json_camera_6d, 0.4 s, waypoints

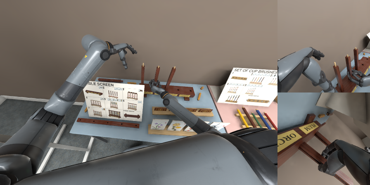R 136 -89 757, 8 -82 56, -100 -4 9, 20, tips 17 28 124, 25 65 124, 6 64 124, -14 43 56. L -53 -203 565, 46 45 77, -40 88 -27, 96, tips 17 13 122, 29 -106 123, 6 -107 125, -13 -40 67. Base. Head -12 55. Camera 721, 0 -57 -82
{"right": {"position": [0.136, -0.089, 0.757], "rotation": [0.048, 0.565, 0.824, -0.995, -0.041, 0.086], "gripper": 0.020, "thumb": [0.017, 0.028, 0.124], "index": [0.025, 0.065, 0.124], "middle": [0.006, 0.064, 0.124], "ring": [-0.014, 0.043, 0.056]}, "left": {"position": [-0.053, -0.203, 0.565], "rotation": [0.797, 0.179, -0.577, -0.395, 0.877, -0.274], "gripper": 0.096, "thumb": [0.017, 0.013, 0.122], "index": [0.029, -0.106, 0.123], "middle": [0.006, -0.107, 0.125], "ring": [-0.013, -0.040, 0.067]}, "base": [0.000, 0.000, 0.000], "head": [-0.208, 0.960]}

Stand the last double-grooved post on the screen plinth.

{"right": {"position": [0.133, -0.078, 0.727], "rotation": [0.057, 0.571, 0.819, -0.994, -0.042, 0.099], "gripper": 0.037, "thumb": [0.017, 0.020, 0.124], "index": [0.026, 0.074, 0.124], "middle": [0.006, 0.073, 0.124], "ring": [-0.013, 0.041, 0.063]}, "left": {"position": [-0.053, -0.205, 0.563], "rotation": [0.797, 0.179, -0.577, -0.395, 0.877, -0.274], "gripper": 0.096, "thumb": [0.017, 0.013, 0.122], "index": [0.029, -0.106, 0.123], "middle": [0.006, -0.107, 0.125], "ring": [-0.014, -0.040, 0.068]}, "base": [0.000, 0.000, 0.000], "head": [-0.209, 0.960]}
